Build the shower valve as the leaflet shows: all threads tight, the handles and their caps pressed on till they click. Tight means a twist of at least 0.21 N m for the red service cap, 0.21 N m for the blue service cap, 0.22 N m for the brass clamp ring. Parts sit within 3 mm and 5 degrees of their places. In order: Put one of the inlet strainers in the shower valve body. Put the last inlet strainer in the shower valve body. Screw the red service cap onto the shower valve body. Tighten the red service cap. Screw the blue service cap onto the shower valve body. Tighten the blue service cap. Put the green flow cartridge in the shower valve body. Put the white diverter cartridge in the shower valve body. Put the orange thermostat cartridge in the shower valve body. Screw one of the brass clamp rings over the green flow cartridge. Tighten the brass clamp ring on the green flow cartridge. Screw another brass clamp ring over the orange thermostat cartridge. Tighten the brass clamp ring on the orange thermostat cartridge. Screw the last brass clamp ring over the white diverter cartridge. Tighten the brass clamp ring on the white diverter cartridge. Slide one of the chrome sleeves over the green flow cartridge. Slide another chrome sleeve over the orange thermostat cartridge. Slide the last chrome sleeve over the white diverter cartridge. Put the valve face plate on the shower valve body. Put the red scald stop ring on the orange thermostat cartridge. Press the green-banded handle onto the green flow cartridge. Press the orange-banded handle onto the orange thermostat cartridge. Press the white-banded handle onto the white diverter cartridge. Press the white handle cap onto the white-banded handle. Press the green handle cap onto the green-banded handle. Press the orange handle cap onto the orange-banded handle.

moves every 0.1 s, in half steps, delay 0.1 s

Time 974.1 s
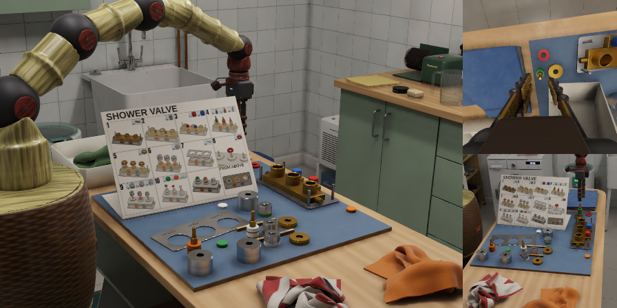C519 R505658758500600499549500413038e441549683

hold
R498496497
R501498497
R499512496
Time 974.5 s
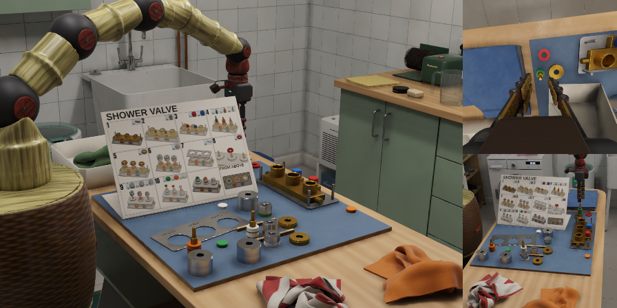C519 R504659758500600500549500413038e441549683

R497528495
R495536493
R497536495
R499534496
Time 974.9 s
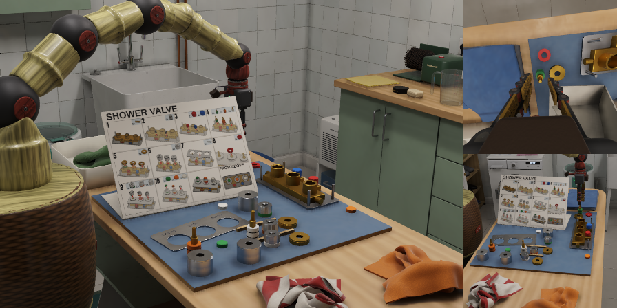C519 R504665758500600500549500413038e441552684

R499532496
R498522497
R498514497
hold
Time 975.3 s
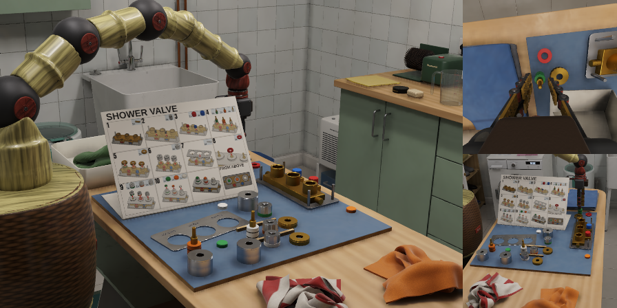C519 R504672758500600500549500413038e442556685

R498498497
R498496497500500500469
hold
hold
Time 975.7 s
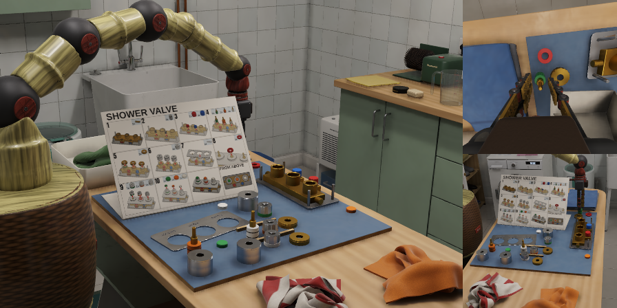C519 R504673758500600500549500413038e442556685

hold
hold
hold
hold
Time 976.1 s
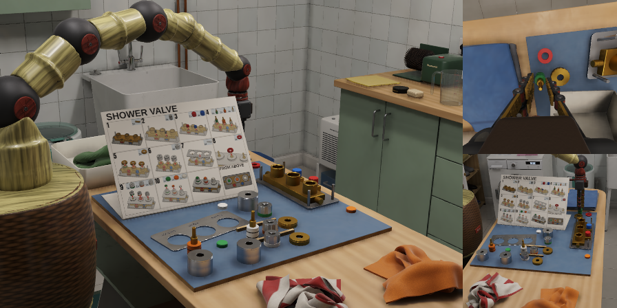C519 R504673758500600499549500413024e442556685

hold
hold
hold
hold
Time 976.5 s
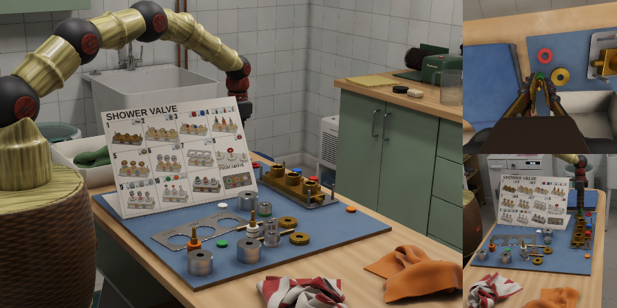C519 R504673758500600499549500413015e442556685

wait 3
R498494497
hold
hold
R499472496
R502446496
R512416499
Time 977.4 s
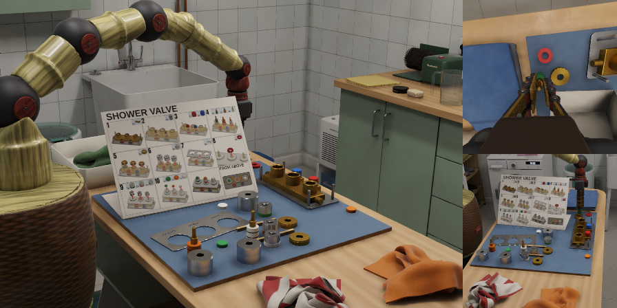C519 R504672758500600499549500413014e442555685

R524406503500502500500
R554408509
R578430504501504502500
R593458487
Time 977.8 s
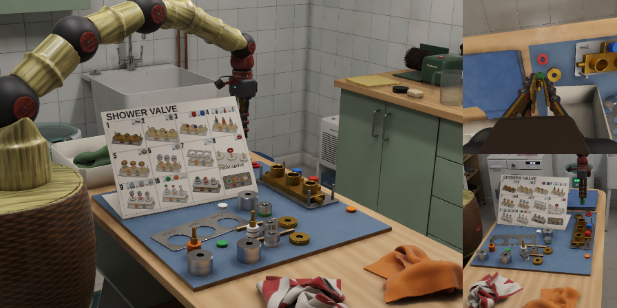C519 R510654759501600500548500413014e443552683

R594476467500502500500
R585488439499502498500
R573492416
R560494400502504499500
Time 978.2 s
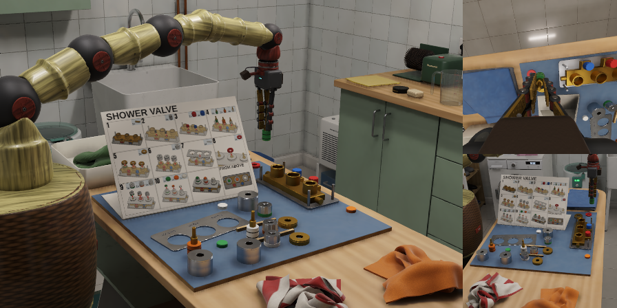C519 R530648755499600499547500412014e454566681

R550494393
R542496388
R537498387499502498500
R531498386
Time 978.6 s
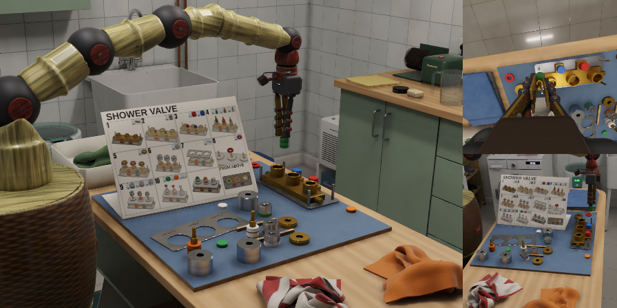C519 R542648734500600501545501411014e459556670

R528498386498504501500
R528500386
R527504387
R527510391499502498500
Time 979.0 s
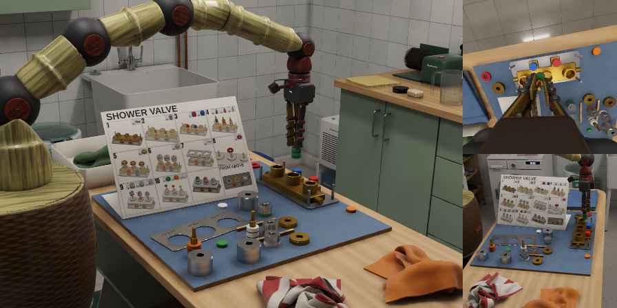C519 R549649710499600500543501410014e462547658

R529516400
R525526427
R518530459500502500500
R508524483
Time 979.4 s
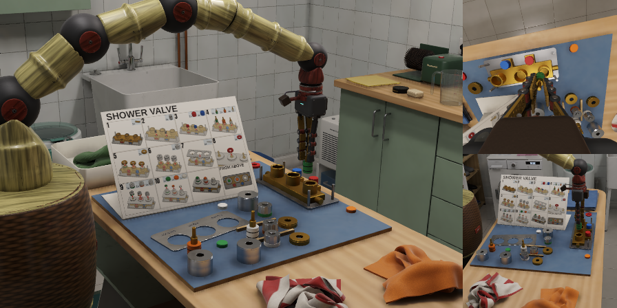C519 R555653691500600501542501409014e465545648

R499508496
hold
hold
hold
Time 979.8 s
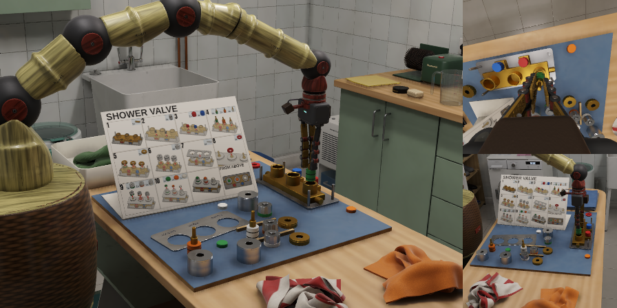C519 R556656689500600500542500409014e466547647

hold
hold
R499498498
hold
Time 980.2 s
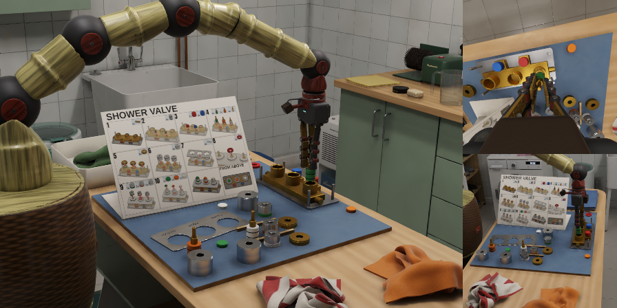C519 R556656689500600500542500409014e466547647

hold
hold
R499498498
R499502498
R499506498
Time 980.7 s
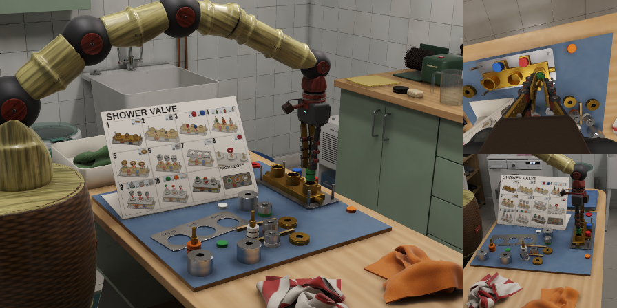C519 R557657689500600500542500409014e466547647

R499506498
R499504498
R498504497
R498506497
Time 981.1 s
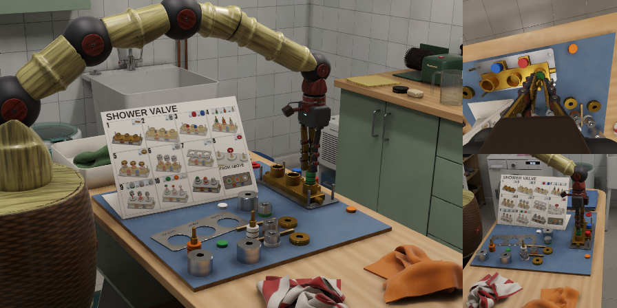C519 R557659689500600500542500409014e467549648

R498506497
R499506498
R499508498
R498508497
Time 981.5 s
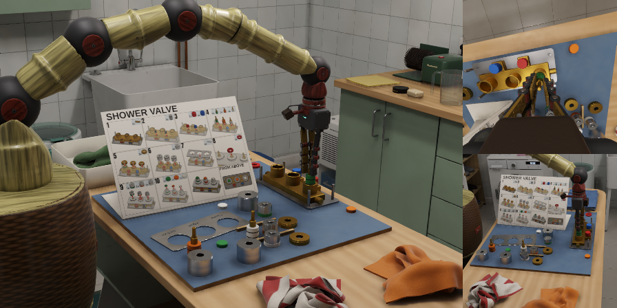C519 R557661689500600500542500409014e467550648

R498508497
R498508497
R498508497
R499508498
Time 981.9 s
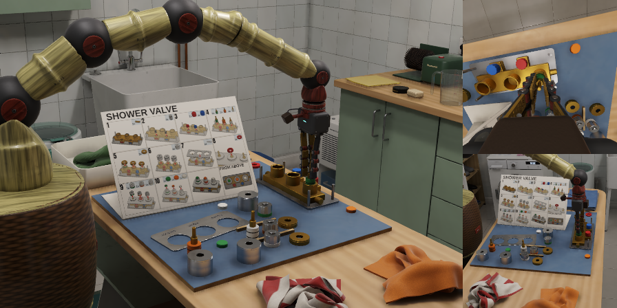C519 R557664689500600500542500409014e468551648

R499508498
R498508497
R498506497
R498506497
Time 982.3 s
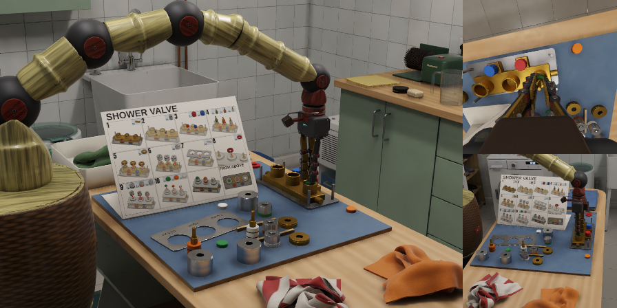C519 R557666689500600500542500409014e468553648

hold
hold
R499496498
hold
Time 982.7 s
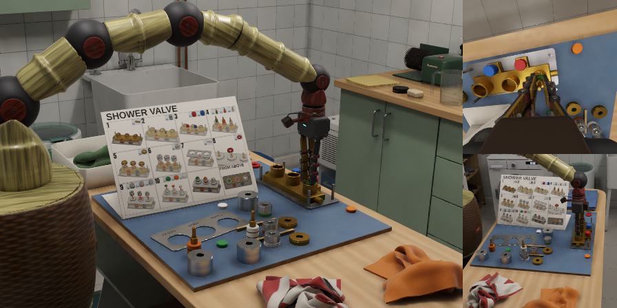C519 R557666689500600501542501409014e468553648

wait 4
R496498498500500500510
hold
hold
hold
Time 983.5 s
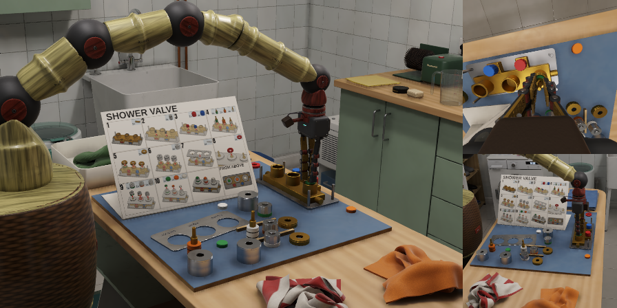C519 R557666689500600500542500409014e468553648

hold
R499496498
hold
hold
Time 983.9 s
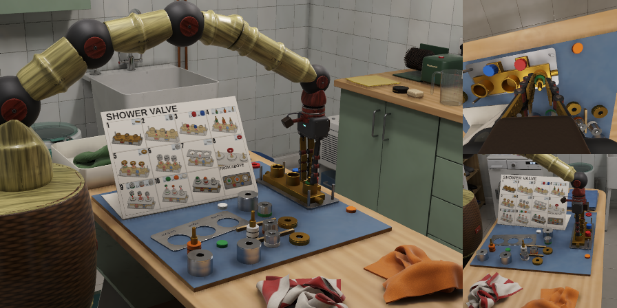C519 R557666689500600500542500409024e468553648

R498486497
R498466497
R494442492500500500513
R485424481
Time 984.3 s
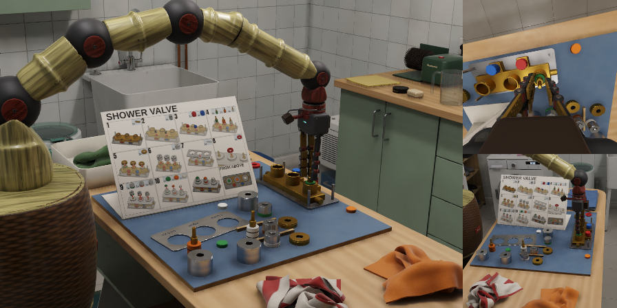C519 R557662689500600500542500409024e468551648

R471428462500498500500
R454448432500496500500
R440474413
R435486406500498500500
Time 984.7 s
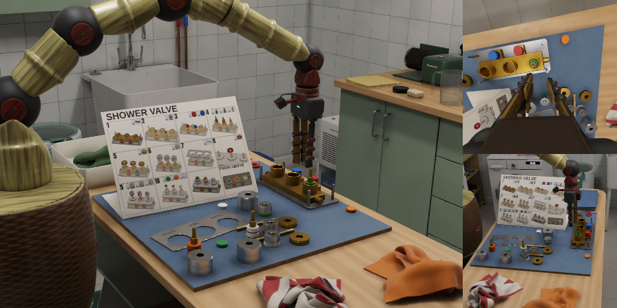C519 R550650679500600500543500410035e462537643

R434492407498496501500
R434494407499496503500
R435496409499496503500
R434500407498496501500
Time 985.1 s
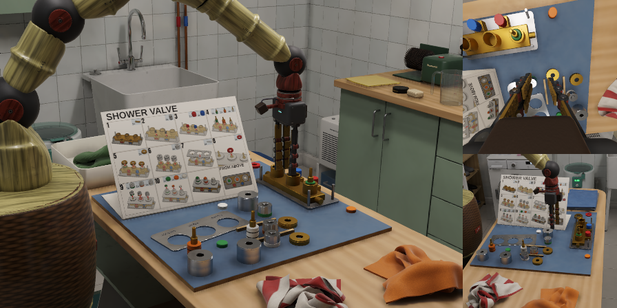C519 R536649660500600501545501411037e452523632

R434504407498496501500
R434506407
R437514412498496501500
R439526418
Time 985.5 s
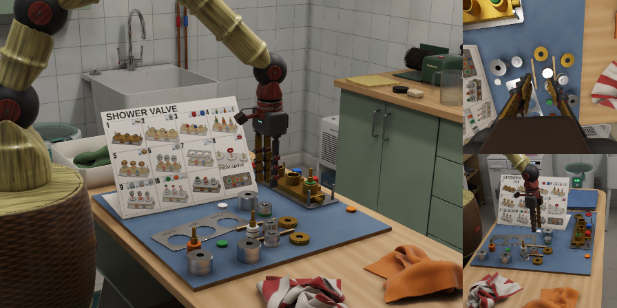C519 R523651640501600501547500412037e444514623

R451534436498498501500
R471538462
R488532486498498501500
R496516498
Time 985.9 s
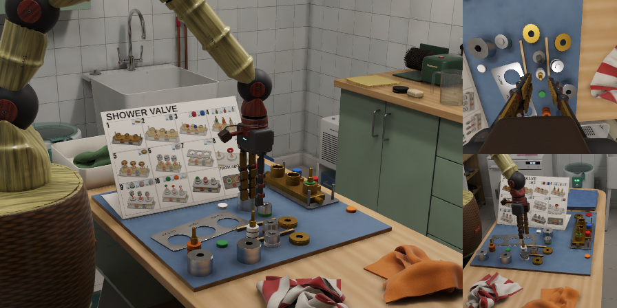C519 R515658629500600501549500413037e441512617

hold
hold
hold
hold
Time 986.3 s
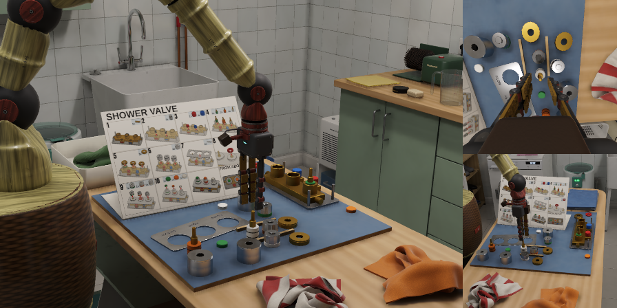C519 R514660629500600500550500413037e442513617

hold
hold
hold
hold
R497512499
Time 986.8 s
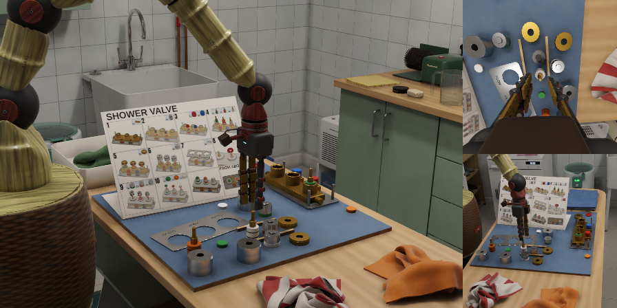C519 R515660629500600500549500413037e442514617

R496528498
R496538498
R498534497
R496534498
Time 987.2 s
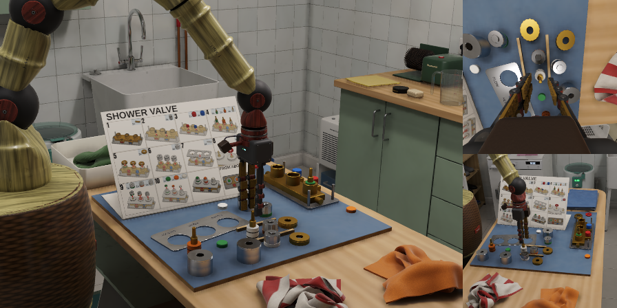C519 R514665629500600500549500413037e445516617

R497532499
R498522501
R497512499
R497504499
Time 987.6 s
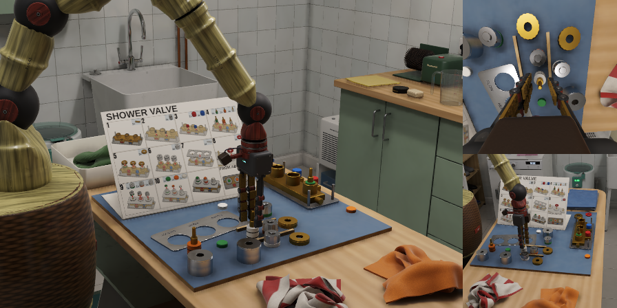C519 R514672629500600500549500413037e448520618

hold
hold
R498496501500500500470
hold
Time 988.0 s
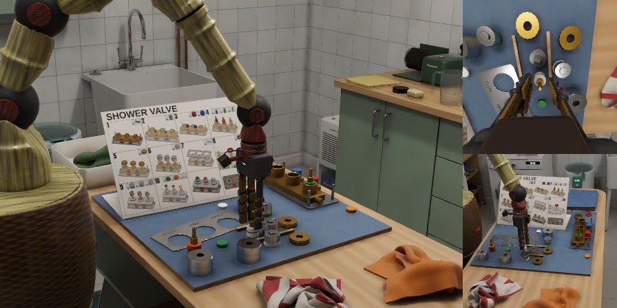C519 R514673629500600500549500413037e449521618

hold
hold
hold
hold
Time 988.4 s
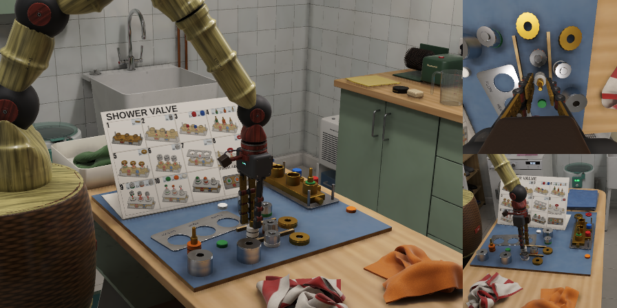C519 R514673629500600500549500413025e449521618

hold
hold
hold
hold
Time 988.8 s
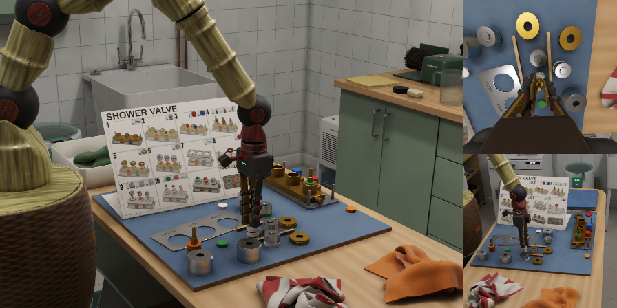C519 R514673629500600500549500413015e449521618

hold
hold
R497478499
R498456504
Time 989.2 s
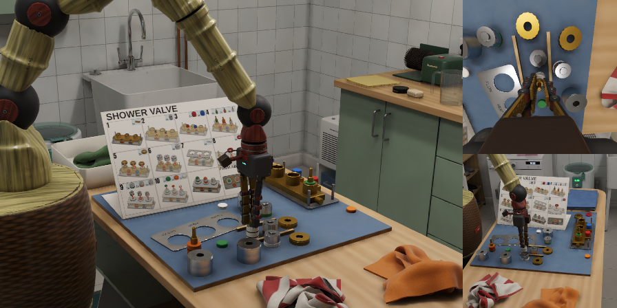C519 R514673629500600500549500413014e449521618

R502434520
R505426543500502500500
R514432570
R518450590
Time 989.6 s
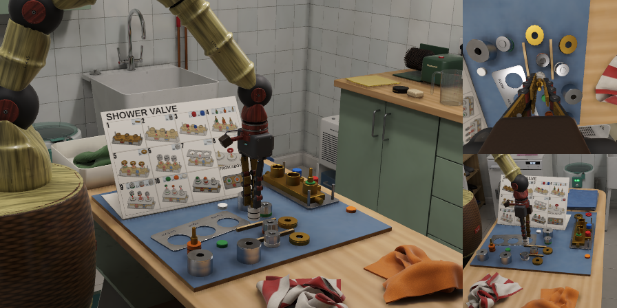C519 R515660635501600500549500413014e443515619

R521466602501502502500
R521476602
R521480602502502499500
R521486602502502499500
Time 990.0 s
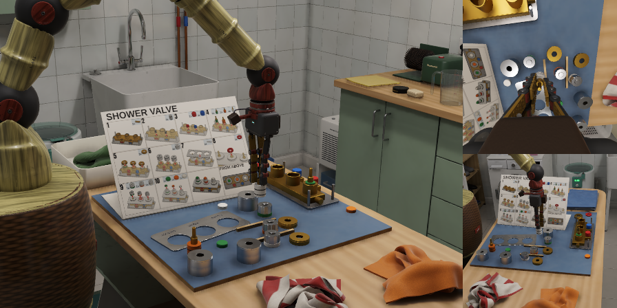C519 R520653656499600499548500412014e443515628

R520488603
R521494602502502499500
R523496603502502499500
R521498602
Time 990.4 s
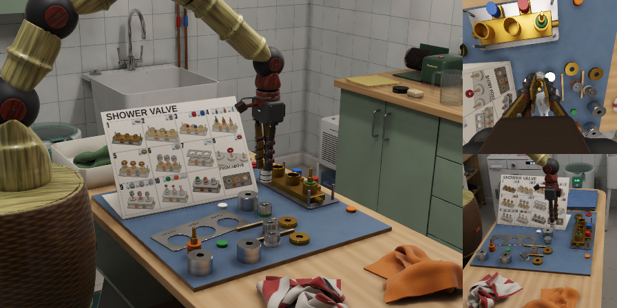C519 R525652678500600499546499411014e446520639

R521498602502502499500
R523498601
R523498601
R522500599502502499500
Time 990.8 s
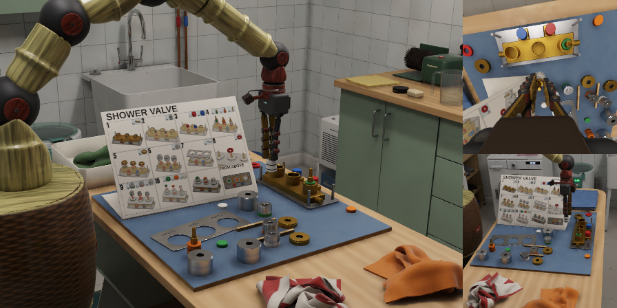C519 R530653700500600499545499411014e450529651

R521502595
R520504586
R513510561
R507516534
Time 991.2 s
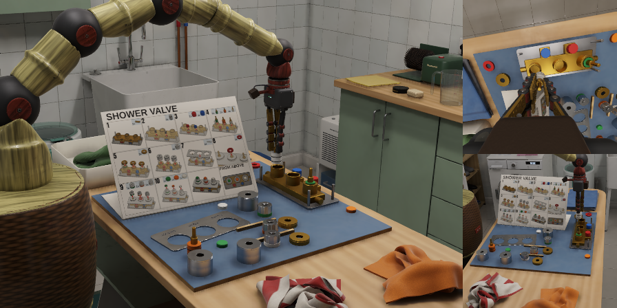C519 R534654720499600499544499410014e454542662

R501510512504502499500
hold
R499494496502500499500
hold
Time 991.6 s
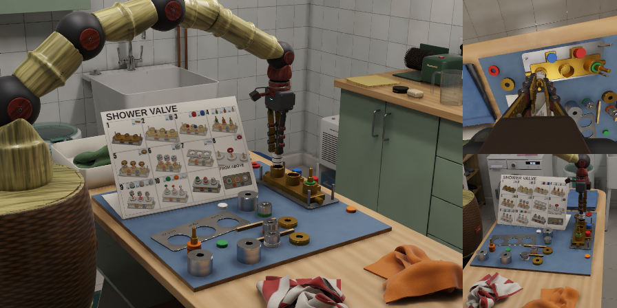C519 R535656723500600500544500410014e455546665

hold
R499502496
R498504494
R500506493
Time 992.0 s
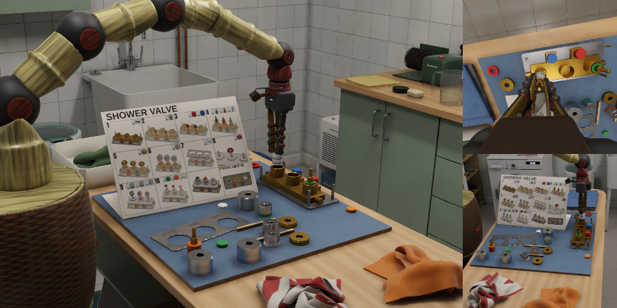C519 R535657723500600500544500410014e455546665

R499504496
R498504497
R498506497
R498506497
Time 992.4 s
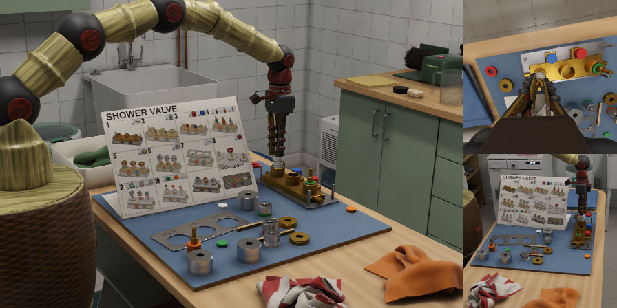C519 R535659723500600500544500410014e456547665

R498508497
R498508497
R498508497
R499506498
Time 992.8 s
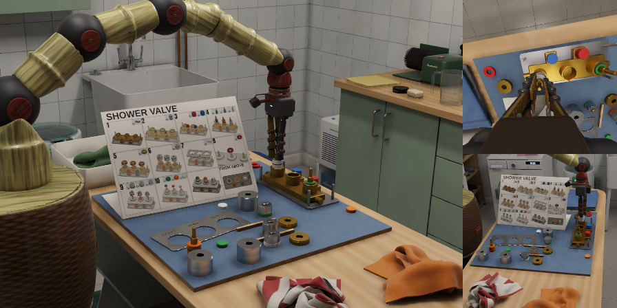C519 R535662723500600500544500410014e456548665

R499506498
R499508498
R498508497
R499508498
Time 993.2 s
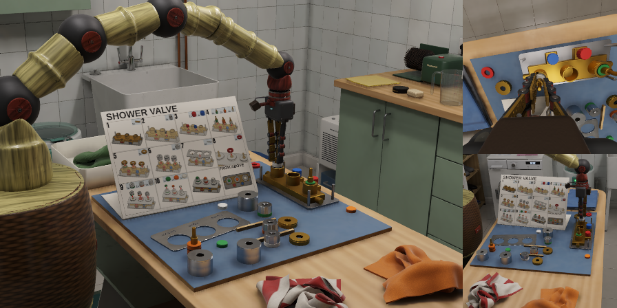C519 R535664723500600500544500410014e457550666

R501506497
R499506498
R499506498
R499506498
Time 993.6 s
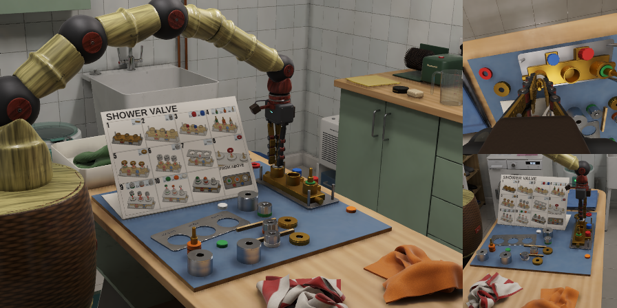C519 R535666723500600500544500410014e457551666

R498496497
hold
hold
hold
